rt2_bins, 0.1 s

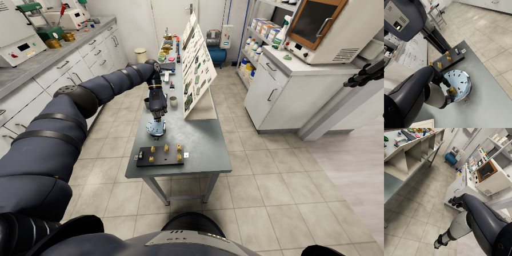R 417 -375 348, 0 0 -100, 100 0 0, 96, tips 15 -12 123, 21 106 124, 4 106 125, -13 107 122, -28 104 102. L 556 224 74, 0 0 -100, 96 28 0, 10, tips 15 -29 125, 15 -64 126, 7 -45 63, -10 -42 56, -22 -42 51. Base. Head 6 50. Camera 127 8 528, 64 7 -77, 10 -99 0

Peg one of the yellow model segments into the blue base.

0 128 128 128 128 128 128 0 128 128 128 128 128 128 128 128 128 128 128 128 128 128 128 126 128 134 126 128 132 221 128 128 128 129 128 128 128 128 130 128 130 130 127 128 129 128 128 128 128 128
